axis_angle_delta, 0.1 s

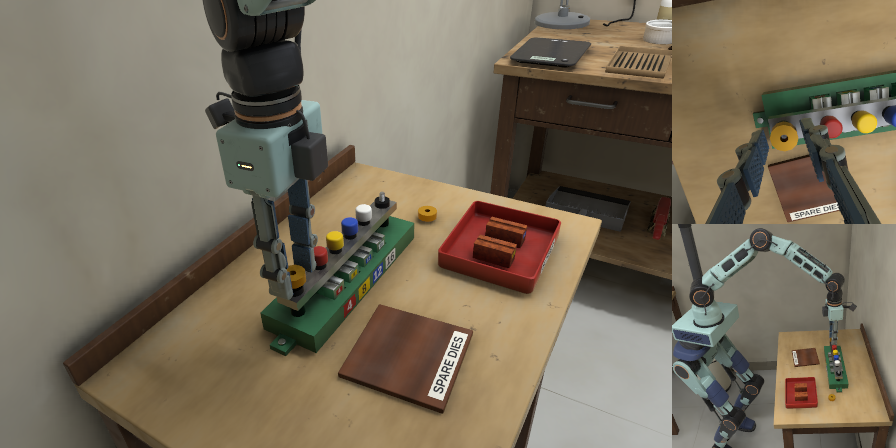R 611 122 98, 0 0 -100, 42 -91 0, 40. Base. Camera 200 350 465, 67 -48 -56, -62 -78 -7

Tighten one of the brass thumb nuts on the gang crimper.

position: 0.0 0.0 0.0; rotation: 0.00 0.00 1.00 28.9
base: 0.0 0.0 0.0
